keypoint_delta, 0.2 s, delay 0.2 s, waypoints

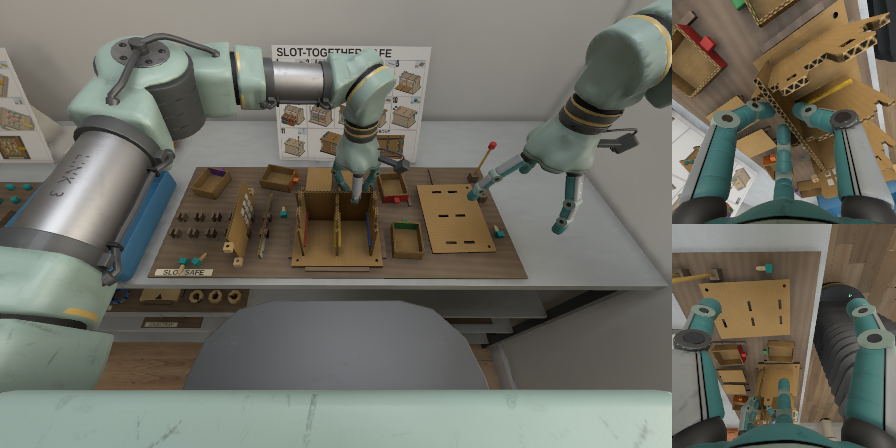R 334 364 322, 0 100 0, -51 0 -86, 142, tips 0 -82 147, 71 41 147, -71 41 147. L 41 445 403, -1 100 -4, -3 -4 -100, 23, tips 0 20 146, 17 -10 146, -17 -10 146. Base. Head 0 54. Camera 562, 0 82 58, 100 0 0

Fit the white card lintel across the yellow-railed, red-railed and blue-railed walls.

R500500500 L501485502499500492498501501t500500500i501500500m500500500 B500501500 E498499
